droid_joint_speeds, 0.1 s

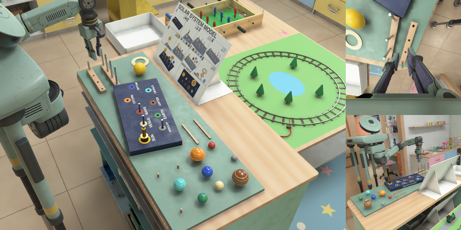R joints -93 107 74 104 70 101 72, 587 285 164, 0 0 -100, -100 -5 0, 21. Torso joints 579. Base. Camera -17 -914 1029, 48 55 -69, 75 -66 0

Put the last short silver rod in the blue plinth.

[-0.05, -0.11, 0.13, -0.54, 0.23, 0.04, 0.55, 0.83, 0.001, 0.000, 0.000, 0.00]
